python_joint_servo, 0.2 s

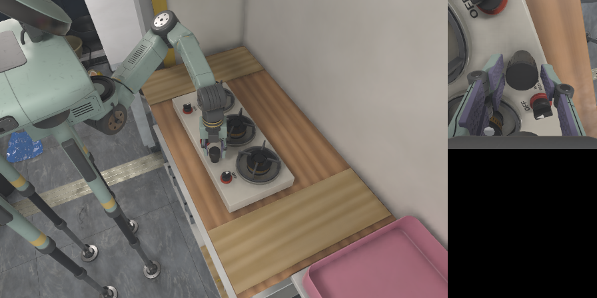R joints -24 112 79 127 66 86 -162, 484 -254 917, 0 0 -100, -84 54 0, 46. Torso joints 618. Base. Camera 145 -810 1763, 34 51 -79, 82 -57 -1
arm.servo_j([-0.416, 1.946, 1.370, 2.218, 1.152, 1.499, -2.821])
arm.gripper.move(0.046)
torso.move(0.618)
base.move(0.000, 0.000, 0.000)

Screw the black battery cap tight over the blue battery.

pass
